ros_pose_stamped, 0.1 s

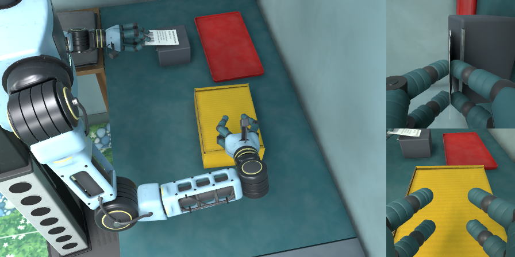R 482 -165 155, 20 91 -37, 98 -22 0, 32, tips 19 -24 131, 19 24 131, -19 24 131, -19 -24 131. L 356 309 91, 98 -15 -14, -14 2 -99, 0, tips 18 5 131, 19 -7 131, -19 -6 131, -19 7 131. Base. Camera 186 -698 1022, 18 53 -83, 95 -33 -1
right_pose: {position: {x: 0.4820, y: -0.1651, z: 0.1552}, orientation: {x: -0.646, y: -0.518, z: -0.438, w: 0.350}}
right_gripper: {position: 0.0322}
right_thumb: {thumb_x: 0.0189, thumb_y: -0.0242, thumb_z: 0.1311}
right_index: {index_x: 0.0186, index_y: 0.0243, index_z: 0.1310}
right_middle: {middle_x: -0.0186, middle_y: 0.0245, middle_z: 0.1311}
right_ring: {ring_x: -0.0186, ring_y: -0.0242, ring_z: 0.1313}
left_pose: {position: {x: 0.3562, y: 0.3087, z: 0.0910}, orientation: {x: -0.493, y: 0.573, z: -0.495, w: 0.428}}
left_gripper: {position: 0.0000}
left_thumb: {thumb_x: 0.0184, thumb_y: 0.0053, thumb_z: 0.1310}
left_index: {index_x: 0.0186, index_y: -0.0071, index_z: 0.1307}
left_middle: {middle_x: -0.0186, middle_y: -0.0062, middle_z: 0.1312}
left_ring: {ring_x: -0.0186, ring_y: 0.0067, ring_z: 0.1307}
base: {forward: 0.0000, left: 0.0000, turn_left: 0.000}

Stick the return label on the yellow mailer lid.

right_pose: {position: {x: 0.4814, y: -0.1651, z: 0.1555}, orientation: {x: -0.647, y: -0.518, z: -0.437, w: 0.350}}
right_thumb: {thumb_x: 0.0189, thumb_y: -0.0244, thumb_z: 0.1312}
right_index: {index_x: 0.0186, index_y: 0.0241, index_z: 0.1314}
right_middle: {middle_x: -0.0186, middle_y: 0.0247, middle_z: 0.1310}
right_ring: {ring_x: -0.0186, ring_y: -0.0243, ring_z: 0.1314}
left_pose: {position: {x: 0.3456, y: 0.3102, z: 0.1108}, orientation: {x: -0.492, y: 0.573, z: -0.496, w: 0.429}}
left_thumb: {thumb_x: 0.0184, thumb_y: -0.0112, thumb_z: 0.1223}
left_index: {index_x: 0.0186, index_y: 0.0173, index_z: 0.1169}
left_middle: {middle_x: -0.0186, middle_y: 0.0177, middle_z: 0.1164}
left_ring: {ring_x: -0.0186, ring_y: -0.0152, ring_z: 0.1170}
base: {forward: 0.0001, left: 0.0000, turn_left: 0.000}
